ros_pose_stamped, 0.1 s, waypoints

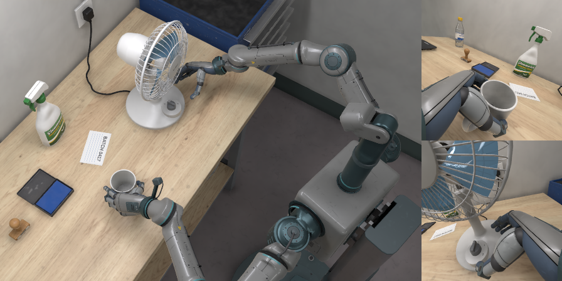R 696 13 89, -5 79 -60, 100 6 -1, 80, tips 15 0 122, 21 94 121, 4 95 123, -13 95 119, -28 94 102. L 549 396 66, 69 -40 -60, -50 -87 0, 80, tips 15 -2 122, 21 -103 119, 4 -91 123, -12 -91 120, -28 -90 104. Camera -88 747 1517, 34 -39 -85, -70 -72 5
right_pose: {position: {x: 0.6961, y: 0.0131, z: 0.0886}, orientation: {x: -0.615, y: -0.651, z: -0.301, w: 0.327}}
right_gripper: {position: 0.0799}
right_thumb: {thumb_x: 0.0146, thumb_y: -0.0002, thumb_z: 0.1221}
right_index: {index_x: 0.0210, index_y: 0.0942, index_z: 0.1213}
right_middle: {middle_x: 0.0038, middle_y: 0.0951, middle_z: 0.1225}
right_ring: {ring_x: -0.0129, ring_y: 0.0955, ring_z: 0.1190}
right_little: {little_x: -0.0280, little_y: 0.0942, little_z: 0.1022}
left_pose: {position: {x: 0.5493, y: 0.3959, z: 0.0661}, orientation: {x: 0.863, y: -0.231, z: 0.433, w: 0.115}}
left_gripper: {position: 0.0797}
left_thumb: {thumb_x: 0.0152, thumb_y: -0.0025, thumb_z: 0.1220}
left_index: {index_x: 0.0212, index_y: -0.1030, index_z: 0.1192}
left_middle: {middle_x: 0.0041, middle_y: -0.0915, middle_z: 0.1229}
left_ring: {ring_x: -0.0123, ring_y: -0.0913, ring_z: 0.1196}
left_little: {little_x: -0.0281, little_y: -0.0901, little_z: 0.1039}

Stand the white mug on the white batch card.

right_pose: {position: {x: 0.6960, y: 0.0132, z: 0.0887}, orientation: {x: -0.615, y: -0.651, z: -0.301, w: 0.327}}
right_thumb: {thumb_x: 0.0147, thumb_y: -0.0002, thumb_z: 0.1221}
right_little: {little_x: -0.0279, little_y: 0.0938, little_z: 0.1028}
left_pose: {position: {x: 0.5492, y: 0.3959, z: 0.0662}, orientation: {x: 0.863, y: -0.231, z: 0.433, w: 0.115}}
left_gripper: {position: 0.0601}
left_thumb: {thumb_x: 0.0162, thumb_y: -0.0281, thumb_z: 0.1210}
left_index: {index_x: 0.0212, index_y: -0.0902, index_z: 0.1226}
left_middle: {middle_x: 0.0041, middle_y: -0.0837, middle_z: 0.1229}
left_ring: {ring_x: -0.0123, ring_y: -0.0926, ring_z: 0.1196}
left_little: {little_x: -0.0281, little_y: -0.0927, little_z: 0.1033}
